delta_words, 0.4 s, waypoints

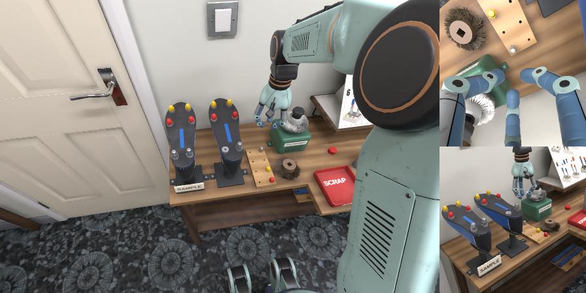R 165 471 470, 0 100 -1, -63 1 78, 23, tips 0 -20 146, 18 9 147, -17 10 147. Base. Head -9 52. Camera 647, 0 79 62, 100 0 0

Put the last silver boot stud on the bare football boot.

R down 146 away 1 tipaway 0 close 1t500500501i500500500m500500500 B500500500
